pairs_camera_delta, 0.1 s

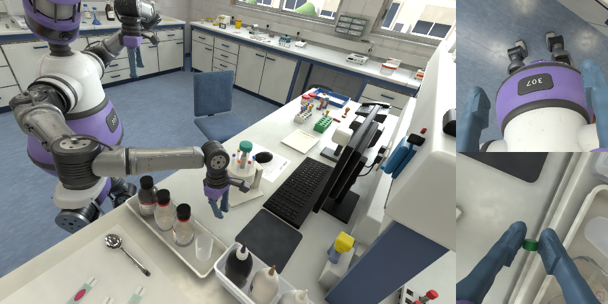R -21 189 727, 7 85 52, -52 48 -71, 14. L -348 -318 867, -11 79 61, 10 62 -78, 100. Camera 1609, 11 -79 -61

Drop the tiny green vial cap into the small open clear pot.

R: position x=-15 y=+14 z=-45 rotation rx=+3.7 ry=-7.0 rz=+2.8 grip=-8 | L: position x=+0 y=+0 z=+0
